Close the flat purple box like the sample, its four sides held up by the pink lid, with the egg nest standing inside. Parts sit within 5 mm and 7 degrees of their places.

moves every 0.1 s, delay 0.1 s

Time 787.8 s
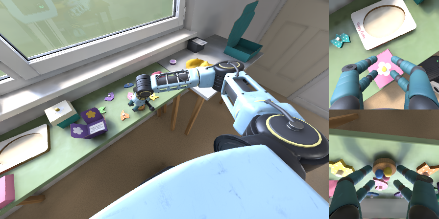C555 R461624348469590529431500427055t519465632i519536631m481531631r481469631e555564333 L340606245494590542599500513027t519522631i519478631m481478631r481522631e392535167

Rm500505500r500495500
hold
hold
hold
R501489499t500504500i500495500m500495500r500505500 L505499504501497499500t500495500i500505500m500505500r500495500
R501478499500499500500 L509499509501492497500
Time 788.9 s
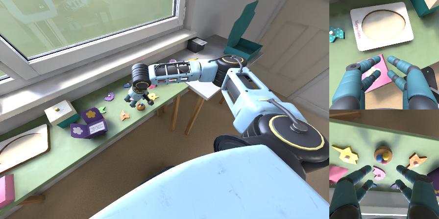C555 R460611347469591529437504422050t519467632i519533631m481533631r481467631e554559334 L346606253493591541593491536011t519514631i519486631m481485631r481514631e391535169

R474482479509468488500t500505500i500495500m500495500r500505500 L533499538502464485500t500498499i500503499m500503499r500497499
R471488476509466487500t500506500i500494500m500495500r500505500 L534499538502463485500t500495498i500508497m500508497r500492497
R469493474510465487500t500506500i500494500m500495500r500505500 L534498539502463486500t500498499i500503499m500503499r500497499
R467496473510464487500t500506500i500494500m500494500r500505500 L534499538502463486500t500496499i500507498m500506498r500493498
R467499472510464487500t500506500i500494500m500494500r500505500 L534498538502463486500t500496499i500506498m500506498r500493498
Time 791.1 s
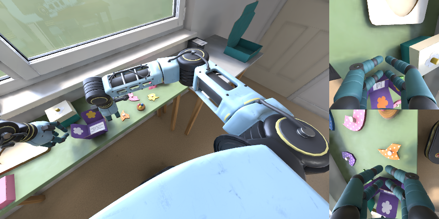C555 R434612326478594526546533418003t519490632i519510631m481510631r481490631e521552329 L384615297489594533454466582003t519509631i519490631m481490631r481510631e379568204

R498509497 L504509502
R497507497 L504508502
R496504496 L506504503
R495502496 L507502503
hold
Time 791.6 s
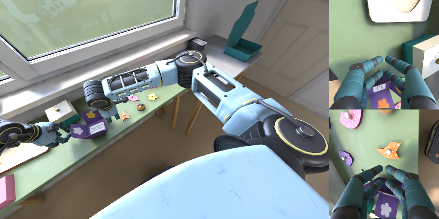C555 R433615325478594526546533418003t519490632i519510631m481510631r481490631e519554328 L385617298489594533455466582003t519509631i519490631m481490631r481510631e379570204

R498500498 L504499501
hold
hold
hold
L502498500
L506493502
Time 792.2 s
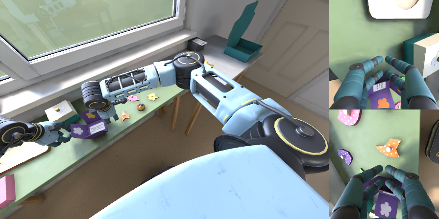C555 R431616324478594526546533418003t519490632i519510631m481510631r481490631e518554327 L386618299489594533455466582003t519509631i519490631m481490631r481510631e379570205

R500500499 L510489505
R492502494 L514495507
R483504490500500501500 L515504507
R483504490498500501500 L513508506499500499500
R488501493497500500500 L511505504497500499500
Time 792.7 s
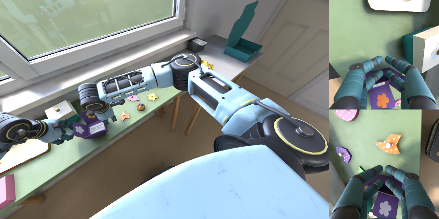C555 R428617322478594526546533418003t519490632i519510631m481510631r481490631e515555326 L390617301489594533455466582003t519509631i519490631m481490631r481510631e380571208

R501496497 L513498503
R511493500 L516493503498500499500
R516496502 L517496503
R515502502 L515501502
R510504501 L511504501
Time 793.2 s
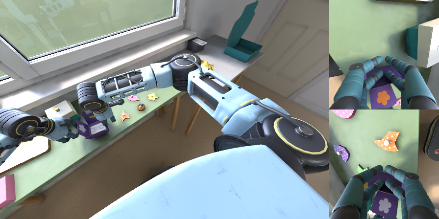C555 R429616321478595523546531417003t519490632i519510631m481510631r481490631e515555326 L395616302490595530454469583003t519509631i519490631m481490631r481510631e380573212

hold
R503501500500499500500
hold
hold
hold
